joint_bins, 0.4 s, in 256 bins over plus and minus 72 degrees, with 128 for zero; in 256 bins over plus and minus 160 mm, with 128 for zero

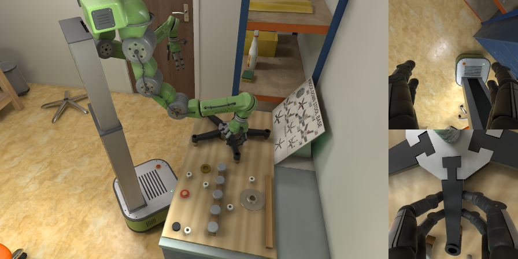R joints 33 5 25 73 120 145 113, 410 -418 54, -14 6 -99, 90 -40 -15, 25, tips 18 -20 145, 18 21 146, -18 20 146, -18 -19 145. L joints 13 -35 84 61 125 142 -158, 427 275 164, 0 0 -100, 0 -100 0, 126, tips 18 74 147, 18 -74 147, -18 -74 147, -18 74 147. Torso joints 832. Base. Camera -169 -1098 991, 33 64 -70, 88 -48 -2

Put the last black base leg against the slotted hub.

128 129 126 127 130 125 131 19 128 127 129 128 129 130 128 129 130 128 127 129 128 128 128 128 128 128 128 255 128 128 128 128 128 128 128 128 128 128 128 128 128 128 128 128
